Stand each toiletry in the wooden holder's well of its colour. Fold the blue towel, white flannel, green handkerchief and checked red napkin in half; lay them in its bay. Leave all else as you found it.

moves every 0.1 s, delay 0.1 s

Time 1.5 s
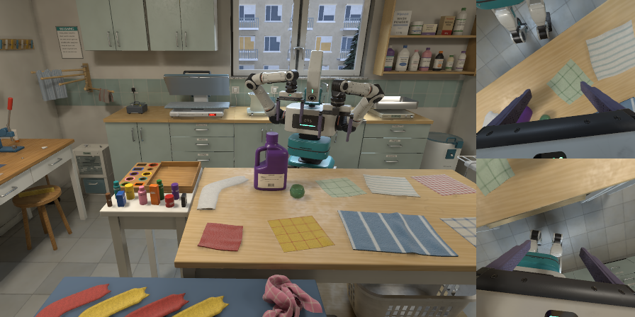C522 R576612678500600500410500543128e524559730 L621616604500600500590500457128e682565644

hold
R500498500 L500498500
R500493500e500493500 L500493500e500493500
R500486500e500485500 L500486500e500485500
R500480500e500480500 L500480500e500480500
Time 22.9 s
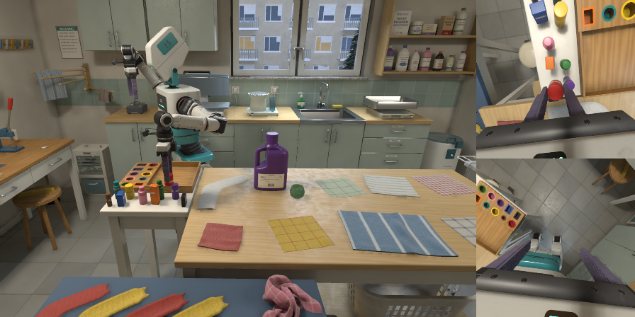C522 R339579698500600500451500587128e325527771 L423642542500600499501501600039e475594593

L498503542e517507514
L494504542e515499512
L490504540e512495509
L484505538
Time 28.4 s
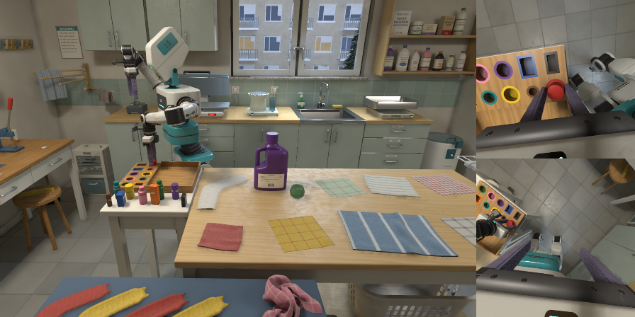C522 R339579698500600500451500587128e325527771 L377664635500600500501500600048e426581581

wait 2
L500495500
L500488500
L500479500
L501472499
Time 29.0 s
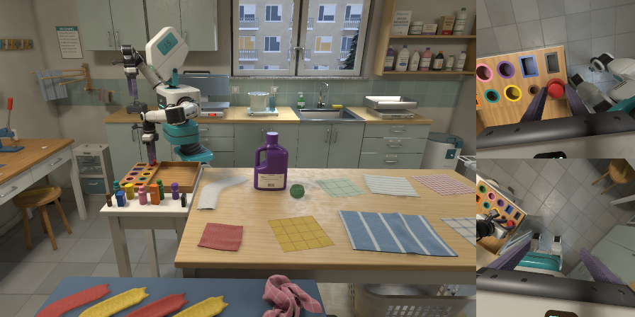C522 R339579698500600500451500587128e325527771 L377660635500600500501500600048e427580581

L503469496
L505471492500502500500
L511481482500509500500
L518492472500514500497
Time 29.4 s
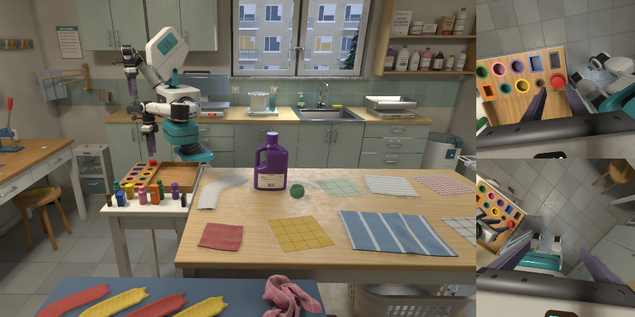C522 R339579698500600500451500587128e325527771 L379647632499600500504500600048e432576581

L521498466500516500500
L522500464500516500500
L522500464499516499500
L522500464499517499497
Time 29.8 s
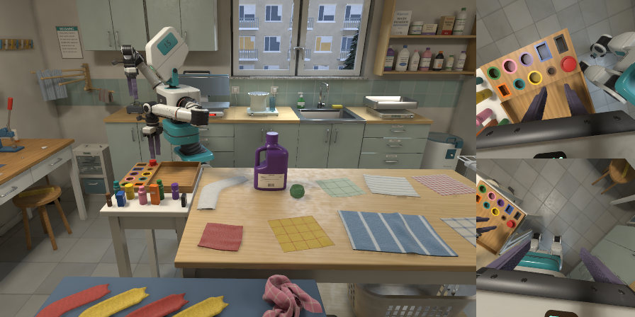C522 R339579698500600500451500587128e325527771 L389646617499600501528499596045e454583583

L522500464499517500500
L522501464499517500500
L522501465499517499500
L522500465499516499497e521514515
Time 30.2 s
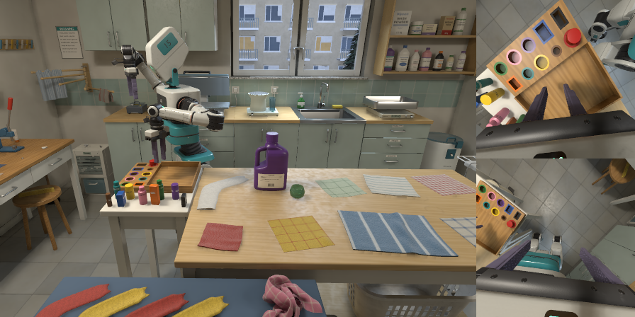C522 R339579698500600500451500587128e325527771 L399646601499600501551500586042e471589591

L522500465499516499500
L522500464499517500500
L522500465499517500500
L522500465499517500497
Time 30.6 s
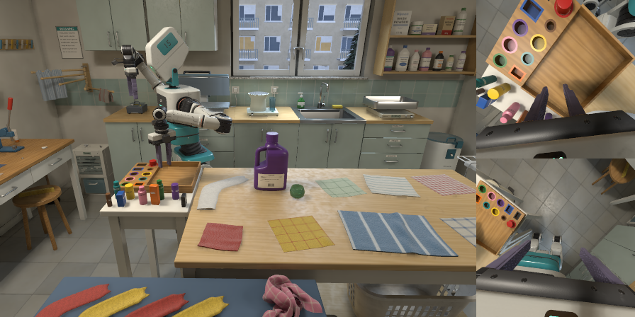C522 R339579698500600500451500587128e325527771 L409646586499600501571500570039e480595597

L522500464499517499500e507507507
L521500464499517499500
L521500465499516500500
L522500465499516499500
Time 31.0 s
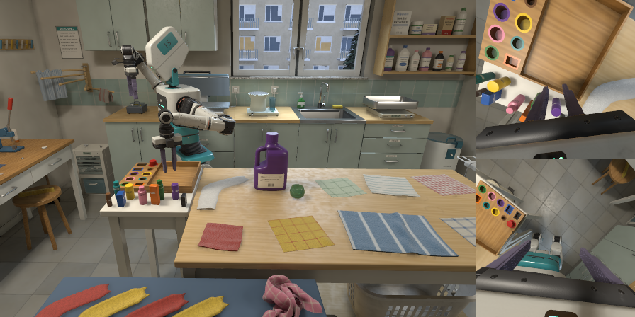C522 R339579698500600500451500587128e325527771 L418646570499600501587500550036e484597601

L522500465499517499500
L522501464499517500496
L521500464499517500500e497500497
L521500465499517500500e495499495
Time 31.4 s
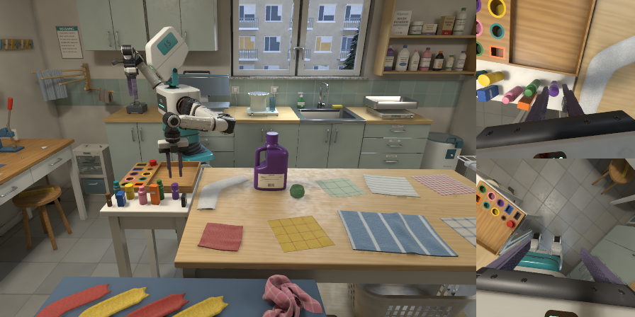C522 R339579698500600500451500587128e325527771 L428647554499600501596501527036e485596601

L521500465499516499500e494498495
L520502467499515499500
L515507474499513500500
L510512483499509500500
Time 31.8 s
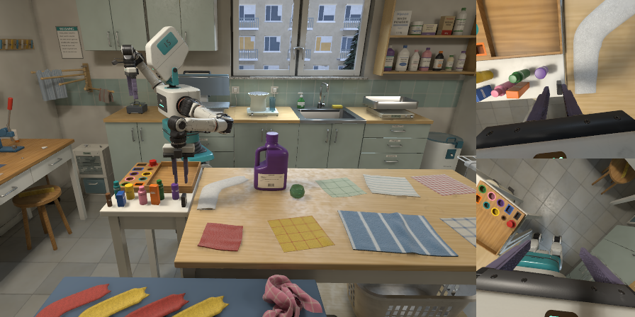C522 R339579698500600500451500587128e325526771 L437647539499600501600501503032e482595598

L505514490499505499500
L502515495499502499497
L501513498499500500497
L501509500500499500497
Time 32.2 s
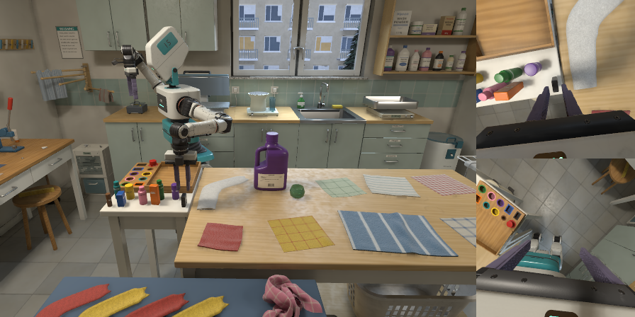C522 R339579698500600500451500587128e325527771 L440654536500600500600500496032e481594598

L500504500
hold
hold
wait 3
L500504500
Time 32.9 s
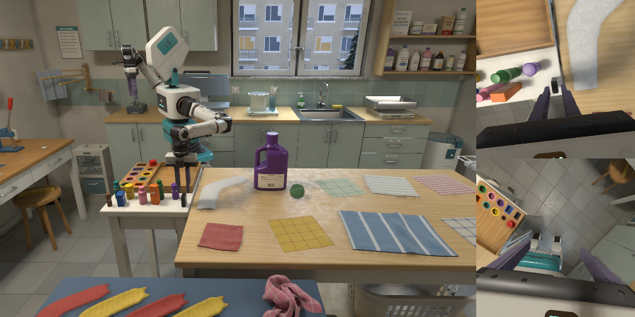C522 R339579698500600500451500587128e325527771 L440655536500600501600500497029e481594598

L500508500499501500500
L500513500
L499517500
L499517500
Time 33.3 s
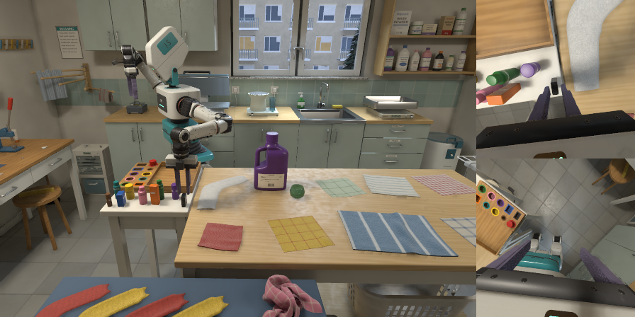C522 R339579698500600500451500587128e325527771 L440659536500600500600500496029e481594598

L499514500500501500500e500505501
L499510500e499504499
L499506500
L500503500
